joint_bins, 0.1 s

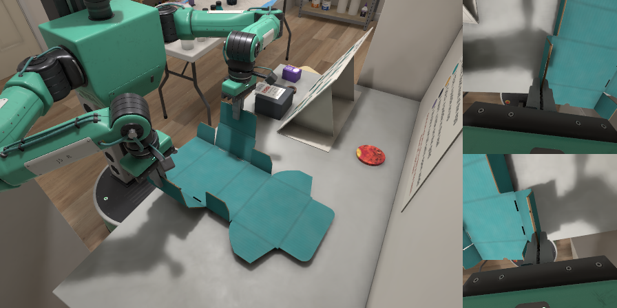R joints 91 55 -75 106 99 -100 53, 557 -277 144, 1 11 -99, 0 -99 -11, 2. L joints 94 26 -79 99 -83 97 -105, 559 45 144, 0 -10 -100, 1 -100 10, 2. Torso joints 483. Base. Camera 965 -535 689, -42 56 -71, 81 59 -1

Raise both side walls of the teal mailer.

130 121 127 128 126 124 135 2 131 120 126 122 128 133 131 0 128 128 128 128
